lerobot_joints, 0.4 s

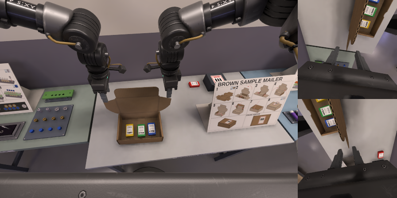R joints 113 7 -116 104 -67 18 -89, 479 -89 246, -2 -9 -100, 100 7 -3, 30. L joints 115 22 -120 117 -67 14 -86, 462 192 246, -3 8 -100, -100 -6 2, 50. Torso joints 853. Base. Head 0 54. Camera 122 0 689, 58 0 -81, 0 -100 0
{"right_j1.pos": 113.1, "right_j2.pos": 6.6, "right_j3.pos": -116.5, "right_j4.pos": 104.5, "right_j5.pos": -66.8, "right_j6.pos": 18.2, "right_j7.pos": -88.7, "right_grip.pos": 28, "left_j1.pos": 115.1, "left_j2.pos": 22.0, "left_j3.pos": -119.7, "left_j4.pos": 116.6, "left_j5.pos": -67.0, "left_j6.pos": 13.9, "left_j7.pos": -85.9, "left_grip.pos": 45, "t1.pos": 852.8, "forward.pos": 0.0, "left.pos": 0.0, "turn_left.pos": 0.0, "pan.pos": 0.0, "tilt.pos": 54.5}

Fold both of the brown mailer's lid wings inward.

{"right_j1.pos": 108.0, "right_j2.pos": 6.0, "right_j3.pos": -120.2, "right_j4.pos": 104.5, "right_j5.pos": -63.6, "right_j6.pos": 11.8, "right_j7.pos": -88.1, "right_grip.pos": 28, "left_j1.pos": 108.8, "left_j2.pos": 21.7, "left_j3.pos": -122.1, "left_j4.pos": 115.9, "left_j5.pos": -65.0, "left_j6.pos": 6.9, "left_j7.pos": -86.2, "left_grip.pos": 27, "t1.pos": 852.2, "forward.pos": 0.0, "left.pos": 0.0, "turn_left.pos": 0.0, "pan.pos": 0.0, "tilt.pos": 54.4}
